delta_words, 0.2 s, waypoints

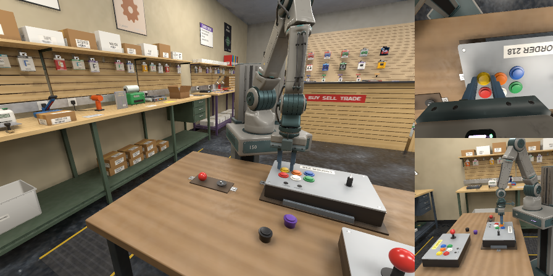R 276 312 608, 0 100 -1, 88 -1 -47, 30. Base. Camera 391, -1 31 95, 100 2 0

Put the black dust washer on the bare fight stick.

R left 6 up 15 tipaway 0 B500500500
